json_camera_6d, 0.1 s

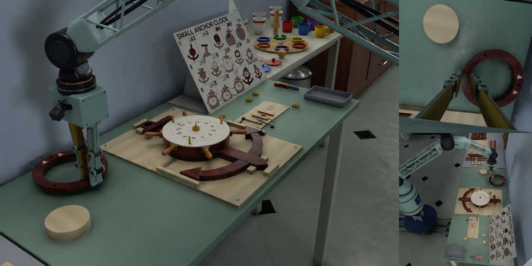R -282 105 1162, 2 88 47, -79 -27 55, 25. Base. Camera 657, -1 -89 -46
{"arm": {"position": [-0.282, 0.105, 1.162], "rotation": [-0.616, 0.377, -0.692, -0.787, -0.274, 0.552], "gripper": 0.025}, "base": [0.000, 0.000, 0.000]}

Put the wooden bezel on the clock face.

{"arm": {"position": [-0.257, 0.070, 1.156], "rotation": [-0.617, 0.376, -0.692, -0.787, -0.277, 0.551], "gripper": 0.000}, "base": [0.000, 0.000, 0.000]}
